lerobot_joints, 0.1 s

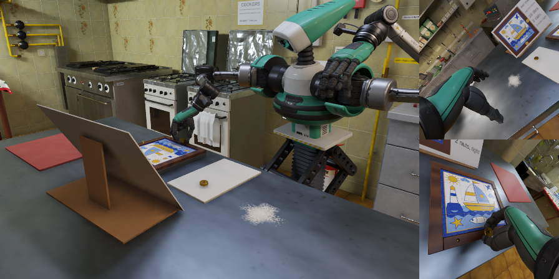R joints 98 54 -91 119 50 -90 94, 518 -191 49, 2 0 -100, 88 -47 2, 17, tips 15 32 124, 23 62 125, 6 65 125, -10 41 56, -21 41 51. L joints 102 99 -46 126 96 -88 29, 380 366 307, 16 0 -99, -99 0 -16, 96, tips 15 12 123, 21 -106 124, 4 -106 125, -13 -107 122, -28 -104 102. Torso joints 219. Base. Camera 1090 847 468, -53 -78 -34, -83 56 -1
{"right_j1.pos": 98.1, "right_j2.pos": 54.0, "right_j3.pos": -91.5, "right_j4.pos": 119.2, "right_j5.pos": 50.5, "right_j6.pos": -90.3, "right_j7.pos": 94.1, "right_grip.pos": 18, "right_thumb_x.pos": 15.0, "right_thumb_y.pos": 31.6, "right_thumb_z.pos": 123.7, "right_index_x.pos": 23.3, "right_index_y.pos": 61.7, "right_index_z.pos": 124.6, "right_middle_x.pos": 6.1, "right_middle_y.pos": 65.1, "right_middle_z.pos": 125.4, "right_ring_x.pos": -9.6, "right_ring_y.pos": 41.4, "right_ring_z.pos": 56.4, "right_little_x.pos": -21.5, "right_little_y.pos": 40.8, "right_little_z.pos": 51.1, "left_j1.pos": 101.7, "left_j2.pos": 99.1, "left_j3.pos": -45.7, "left_j4.pos": 125.7, "left_j5.pos": 95.6, "left_j6.pos": -87.6, "left_j7.pos": 29.1, "left_grip.pos": 100, "left_thumb_x.pos": 15.0, "left_thumb_y.pos": 12.0, "left_thumb_z.pos": 123.1, "left_index_x.pos": 21.1, "left_index_y.pos": -105.7, "left_index_z.pos": 124.2, "left_middle_x.pos": 4.0, "left_middle_y.pos": -106.2, "left_middle_z.pos": 125.3, "left_ring_x.pos": -12.5, "left_ring_y.pos": -106.9, "left_ring_z.pos": 121.5, "left_little_x.pos": -28.1, "left_little_y.pos": -104.4, "left_little_z.pos": 102.2, "t1.pos": 219.0, "forward.pos": 0.0, "left.pos": 0.0, "turn_left.pos": 0.0}

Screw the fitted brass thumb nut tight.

{"right_j1.pos": 96.5, "right_j2.pos": 44.9, "right_j3.pos": -89.9, "right_j4.pos": 111.9, "right_j5.pos": 52.9, "right_j6.pos": -106.7, "right_j7.pos": 113.8, "right_grip.pos": 1, "right_thumb_x.pos": 16.0, "right_thumb_y.pos": 51.6, "right_thumb_z.pos": 116.7, "right_index_x.pos": 21.8, "right_index_y.pos": 53.8, "right_index_z.pos": 121.7, "right_middle_x.pos": 5.6, "right_middle_y.pos": 51.7, "right_middle_z.pos": 119.7, "right_ring_x.pos": -10.6, "right_ring_y.pos": 43.0, "right_ring_z.pos": 55.8, "right_little_x.pos": -21.1, "right_little_y.pos": 40.9, "right_little_z.pos": 51.0, "left_j1.pos": 101.6, "left_j2.pos": 99.3, "left_j3.pos": -45.8, "left_j4.pos": 125.9, "left_j5.pos": 95.6, "left_j6.pos": -87.4, "left_j7.pos": 29.2, "left_grip.pos": 100, "left_thumb_x.pos": 15.0, "left_thumb_y.pos": 12.0, "left_thumb_z.pos": 123.1, "left_index_x.pos": 21.1, "left_index_y.pos": -105.7, "left_index_z.pos": 124.2, "left_middle_x.pos": 4.0, "left_middle_y.pos": -106.2, "left_middle_z.pos": 125.3, "left_ring_x.pos": -12.5, "left_ring_y.pos": -106.9, "left_ring_z.pos": 121.5, "left_little_x.pos": -28.1, "left_little_y.pos": -104.4, "left_little_z.pos": 102.2, "t1.pos": 220.1, "forward.pos": 0.0, "left.pos": 0.1, "turn_left.pos": 0.0}
